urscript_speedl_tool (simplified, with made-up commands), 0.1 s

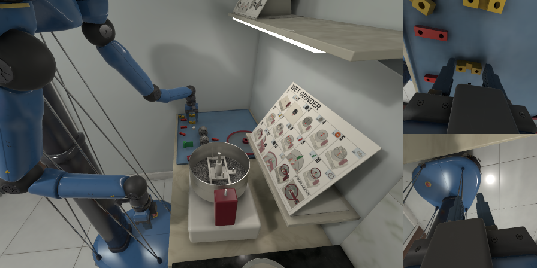R -237 719 386, 0 100 0, 8 0 -100, 26. L -92 727 1159, 1 100 -9, 100 0 8, 52. Base. Camera 758, -2 59 80, 100 4 0

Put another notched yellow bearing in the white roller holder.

right: speedl(in_tool([0.000, 0.000, 0.000, 0.00, 0.00, 0.00]), a=5)
right: rq_move(186)
left: speedl(in_tool([0.000, 0.000, 0.000, 0.00, 0.00, 0.00]), a=5)
left: rq_move(223)
set_base([0.000, 0.000, 0.00])
